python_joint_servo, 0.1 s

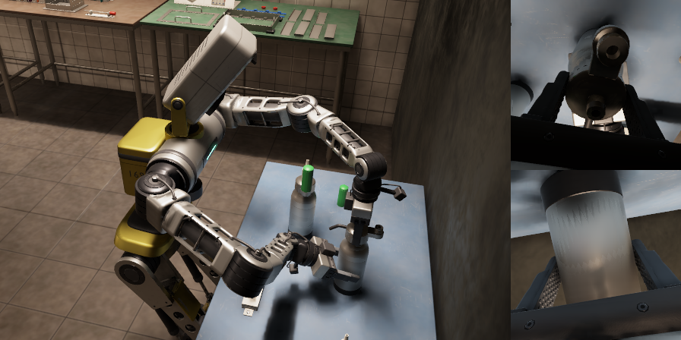R joints 85 31 -121 110 -6 -58 110, 527 -51 78, 85 31 -42, -34 94 0, 77. L joints 104 -7 -104 46 111 -88 -130, 529 -49 205, 0 0 -100, -3 -100 0, 60. Torso joints 355. Base. Camera 477 -1030 1050, -19 80 -57, 97 25 3
right.servo_j([1.476, 0.539, -2.113, 1.928, -0.098, -1.014, 1.927])
right.gripper.move(0.077)
left.servo_j([1.816, -0.127, -1.819, 0.810, 1.939, -1.538, -2.274])
left.gripper.move(0.060)
torso.move(0.355)
base.move(0.000, 0.000, 0.000)

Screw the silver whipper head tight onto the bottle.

right.servo_j([1.478, 0.538, -2.112, 1.927, -0.094, -1.013, 1.927])
right.gripper.move(0.067)
left.servo_j([1.797, -0.118, -1.775, 0.818, 1.894, -1.556, -2.743])
left.gripper.move(0.070)
